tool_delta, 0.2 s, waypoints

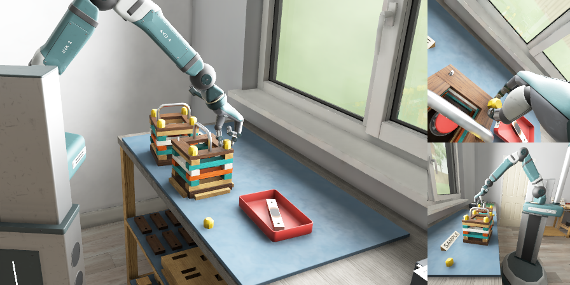R 59 538 1306, -9 99 -8, 92 11 38, 11, tips 15 27 124, 16 63 125, 7 43 70. Base. Camera 714, 1 38 92, 100 -3 0

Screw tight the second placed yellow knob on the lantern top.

R498500500495534548489t501505499i501496499m500500501 B500500500
